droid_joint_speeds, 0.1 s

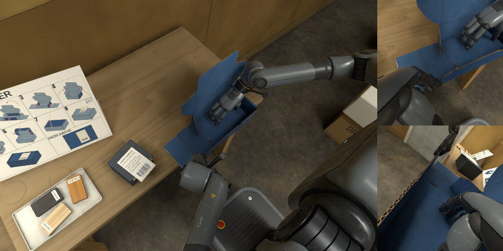R joints 35 51 -62 101 83 -45 -46, 482 -84 816, 2 3 -100, 5 100 3, 96, tips 17 -13 121, 29 106 123, 6 108 124, -18 107 121. L joints -2 76 -45 139 45 -46 72, 326 145 877, -41 -46 -78, -90 8 43, 96, tips 17 13 122, 29 -105 124, 6 -107 125, -18 -107 121. Torso joints 730. Base. Camera 200 406 1694, 34 -33 -88, -62 -78 5

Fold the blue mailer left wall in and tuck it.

[0.00, 0.00, 0.00, 0.00, 0.00, 0.00, 0.00, 0.08, 0.000, 0.000, 0.000, 0.000, 0.000, 0.000, 0.000, 0.000, 0.000, 0.000, 0.000, 0.000, 0.24, -0.43, -0.19, -0.10, -0.21, -0.33, 0.13, 0.00, 0.000, 0.000, 0.000, 0.000, 0.000, 0.000, 0.000, 0.000, 0.000, 0.000, 0.000, 0.000, 0.001, 0.000, 0.000, 0.00]
